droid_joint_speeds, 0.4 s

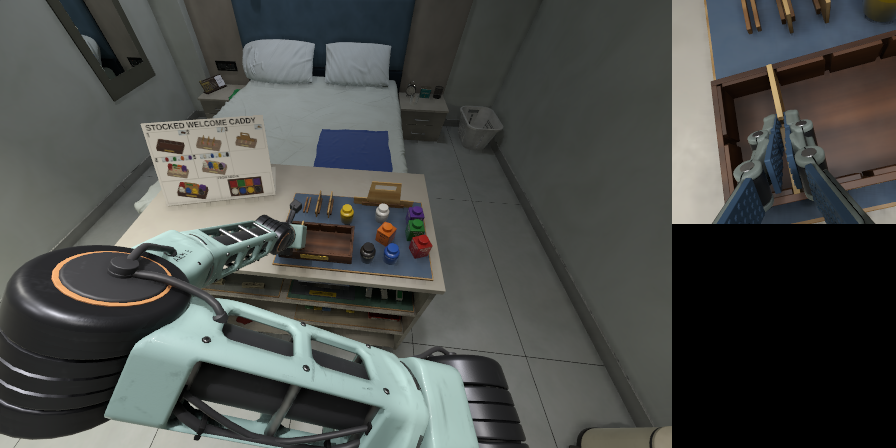R joints -95 57 -54 119 -90 -10 -24, 464 321 844, 60 0 -80, 1 -100 0, 4. Torso joints 347. Base. Camera -3 144 1479, 64 8 -76, 12 -99 0

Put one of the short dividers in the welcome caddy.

[0.03, 0.06, 0.04, -0.01, 0.29, 0.01, -0.25, 1.00, 0.002, 0.000, 0.000, 0.000]
